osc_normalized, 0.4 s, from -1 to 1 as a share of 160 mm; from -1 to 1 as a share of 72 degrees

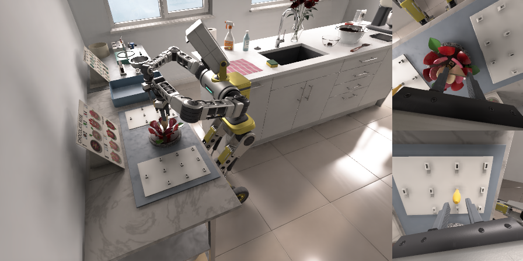R 385 -331 141, -4 0 -100, -98 -20 4, 37. L 386 -1 193, -2 3 -100, 64 76 1, 41. Base. Camera 569 965 895, -27 -71 -65, -92 39 -5

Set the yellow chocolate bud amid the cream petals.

[0.000, 0.000, 0.000, 0.000, 0.000, 0.000, 0.32, 0.036, -0.153, -0.324, -0.002, 0.013, -0.230, 0.33, 0.000, 0.000, 0.000]
